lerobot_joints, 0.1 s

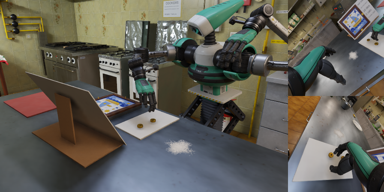R joints 98 22 -88 79 107 -57 -28, 539 67 71, 0 3 -100, 16 99 2, 43, tips 15 18 125, 23 76 126, 6 76 125, -10 40 66, -21 39 60. L joints 102 99 -46 126 96 -88 29, 379 366 306, 16 0 -99, -99 0 -16, 96, tips 15 12 123, 21 -106 124, 4 -106 125, -13 -107 122, -28 -104 102. Torso joints 218. Base. Camera 1090 847 468, -53 -78 -34, -83 56 -1
{"right_j1.pos": 98.5, "right_j2.pos": 22.0, "right_j3.pos": -87.8, "right_j4.pos": 79.4, "right_j5.pos": 106.7, "right_j6.pos": -57.2, "right_j7.pos": -28.2, "right_grip.pos": 45, "right_thumb_x.pos": 15.3, "right_thumb_y.pos": 18.1, "right_thumb_z.pos": 124.5, "right_index_x.pos": 23.3, "right_index_y.pos": 76.2, "right_index_z.pos": 125.7, "right_middle_x.pos": 5.9, "right_middle_y.pos": 75.9, "right_middle_z.pos": 125.4, "right_ring_x.pos": -9.9, "right_ring_y.pos": 40.0, "right_ring_z.pos": 65.8, "right_little_x.pos": -21.1, "right_little_y.pos": 38.9, "right_little_z.pos": 59.6, "left_j1.pos": 101.8, "left_j2.pos": 99.0, "left_j3.pos": -45.7, "left_j4.pos": 125.6, "left_j5.pos": 95.6, "left_j6.pos": -87.8, "left_j7.pos": 29.1, "left_grip.pos": 100, "left_thumb_x.pos": 15.0, "left_thumb_y.pos": 12.0, "left_thumb_z.pos": 123.1, "left_index_x.pos": 21.1, "left_index_y.pos": -105.7, "left_index_z.pos": 124.2, "left_middle_x.pos": 4.0, "left_middle_y.pos": -106.2, "left_middle_z.pos": 125.3, "left_ring_x.pos": -12.5, "left_ring_y.pos": -106.9, "left_ring_z.pos": 121.5, "left_little_x.pos": -28.1, "left_little_y.pos": -104.4, "left_little_z.pos": 102.2, "t1.pos": 217.9, "forward.pos": 0.0, "left.pos": 0.0, "turn_left.pos": 0.0}

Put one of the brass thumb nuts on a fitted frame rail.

{"right_j1.pos": 95.4, "right_j2.pos": 14.1, "right_j3.pos": -86.4, "right_j4.pos": 69.5, "right_j5.pos": 110.1, "right_j6.pos": -60.1, "right_j7.pos": -40.7, "right_grip.pos": 42, "right_thumb_x.pos": 15.3, "right_thumb_y.pos": 19.4, "right_thumb_z.pos": 124.5, "right_index_x.pos": 23.4, "right_index_y.pos": 74.8, "right_index_z.pos": 125.7, "right_middle_x.pos": 5.9, "right_middle_y.pos": 75.5, "right_middle_z.pos": 125.4, "right_ring_x.pos": -9.9, "right_ring_y.pos": 40.1, "right_ring_z.pos": 65.7, "right_little_x.pos": -21.3, "right_little_y.pos": 39.3, "right_little_z.pos": 59.3, "left_j1.pos": 102.0, "left_j2.pos": 98.7, "left_j3.pos": -45.3, "left_j4.pos": 125.6, "left_j5.pos": 95.7, "left_j6.pos": -88.3, "left_j7.pos": 29.3, "left_grip.pos": 100, "left_thumb_x.pos": 15.0, "left_thumb_y.pos": 12.0, "left_thumb_z.pos": 123.1, "left_index_x.pos": 21.1, "left_index_y.pos": -105.7, "left_index_z.pos": 124.2, "left_middle_x.pos": 4.0, "left_middle_y.pos": -106.2, "left_middle_z.pos": 125.3, "left_ring_x.pos": -12.5, "left_ring_y.pos": -106.9, "left_ring_z.pos": 121.5, "left_little_x.pos": -28.1, "left_little_y.pos": -104.4, "left_little_z.pos": 102.2, "t1.pos": 217.1, "forward.pos": 0.1, "left.pos": 0.1, "turn_left.pos": 0.0}
